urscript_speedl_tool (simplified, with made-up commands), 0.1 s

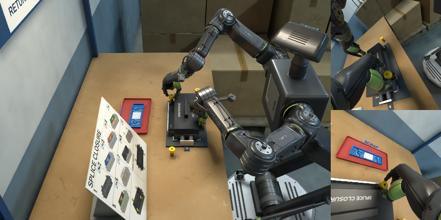R 5 902 1222, 0 100 1, -90 -1 44, 17, tips 15 24 124, 15 69 125, 7 43 68, -10 40 59, -22 41 54. L 132 903 1047, 0 100 -1, 8 -1 -100, 16, tips 14 -25 124, 16 -68 125, 7 -44 65, -10 -41 58, -22 -41 52. Base. Camera 996, -2 63 78, 100 2 0

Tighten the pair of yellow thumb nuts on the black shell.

right: speedl(in_tool([0.001, 0.001, 0.004, -0.02, -0.02, -1.60]), a=5)
right: rq_move(209)
right: set_thumb([0.000, 0.000, 0.000])
right: set_index([0.000, 0.000, 0.000])
right: set_middle([0.000, 0.000, 0.000])
right: set_ring([0.000, 0.000, 0.000])
right: set_little([0.008, -0.014, 0.025])
left: speedl(in_tool([0.004, -0.009, -0.002, 0.00, -0.05, -1.63]), a=5)
left: rq_move(211)
left: set_thumb([0.000, 0.000, 0.000])
left: set_index([0.000, 0.000, 0.000])
left: set_middle([0.000, 0.000, 0.000])
left: set_ring([0.000, 0.000, 0.000])
left: set_little([0.008, 0.013, 0.032])
set_base([0.000, 0.000, 0.00])
